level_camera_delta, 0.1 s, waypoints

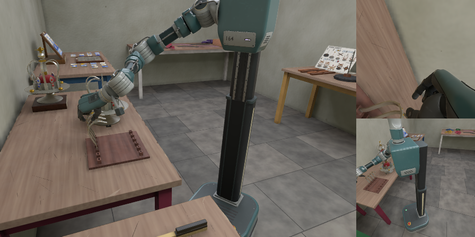R -352 396 878, -32 81 49, -90 -9 -43, 9, tips 15 30 125, 15 64 125, 6 44 74, -10 40 66, -21 39 60. Base. Camera 1308, 1 40 92, 100 -3 0

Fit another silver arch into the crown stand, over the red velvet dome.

R502513495500496499499t499501499i499499501m500500500r500500500l500500500 B500500500
